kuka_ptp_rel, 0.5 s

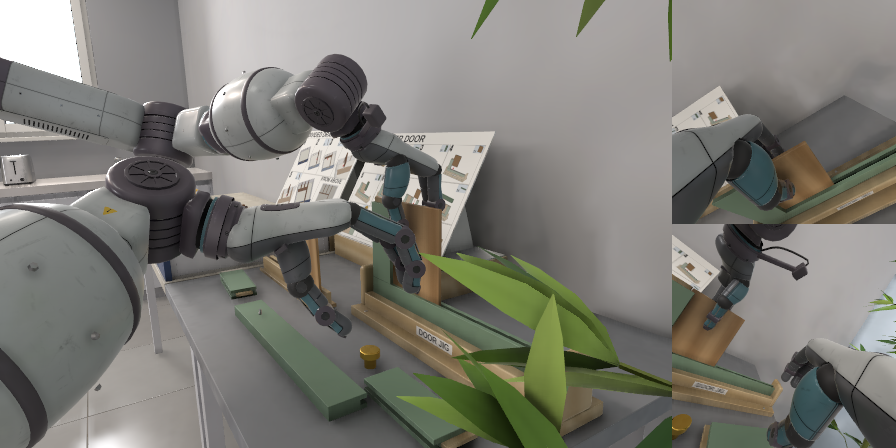R joints 15 46 -22 134 -21 -78 67, 598 -327 156, 52 -23 -82, 75 -34 57, 70, tips 21 13 153, 29 103 154, 6 103 155. L joints 83 10 -76 85 30 -85 73, 781 -168 178, 6 -2 -100, -100 -5 -6, 18, tips 21 -38 153, 30 -76 155, 6 -76 154. Torso joints 539. Base. Camera 347 -731 342, 45 87 -21, 88 -47 -4

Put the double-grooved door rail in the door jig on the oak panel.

R: PTP_REL {A1 1.93, A2 -2.34, A3 -2.23, A4 0.17, A5 -0.22, A6 -2.30, A7 -2.34}
L: PTP_REL {A1 0.93, A2 0.08, A3 0.98, A4 0.85, A5 0.87, A6 -1.47, A7 -0.50}
L: GRIP(22.5)
L: SET_thumb({thumb_x -0.1, thumb_y -1.8, thumb_z 0.1})
